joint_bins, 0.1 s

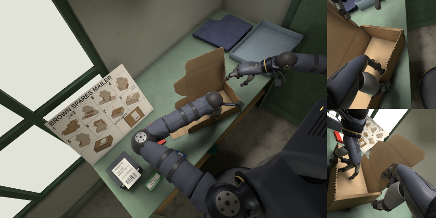R joints 69 68 -66 124 82 -38 3, 491 -141 932, 24 30 -92, 56 73 39, 43, tips 15 8 124, 14 89 125, 7 43 74, -10 41 67, -22 39 60. L joints 86 28 -90 117 71 -75 54, 417 6 837, -24 14 -96, -76 59 28, 38, tips 20 -30 124, 25 -51 125, 3 -116 126, -8 -23 92, -21 -38 94. Torso joints 574. Camera 69 321 1712, 51 -11 -86, -43 -89 -14

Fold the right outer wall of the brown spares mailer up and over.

127 138 129 136 129 125 131 111 128 128 128 128 126 128 128 128 128 128 128 128 128 128 128 128 128 128 128 128 128 128 60 128 128 128 128 128 128 128 128 128 128 128 128 128 128 128 128
